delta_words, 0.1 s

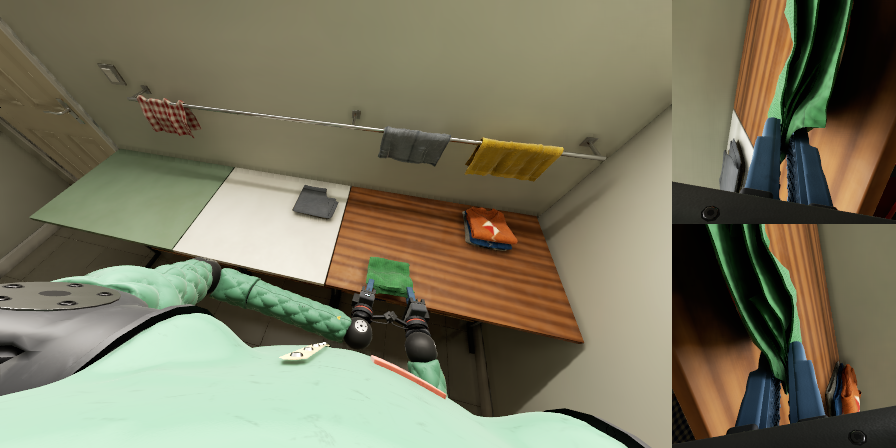R 266 805 284, 12 37 92, 9 -93 36, 8. L 130 806 315, 32 36 88, -9 93 -36, 7. Base. Camera 898, 0 81 59, 100 0 0

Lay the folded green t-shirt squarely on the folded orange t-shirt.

R right 4 up 21 away 14 tipnear 5 tipleft 1 close 2 L right 3 up 22 away 15 tipnear 5 tipleft 1 close 2 B500500500
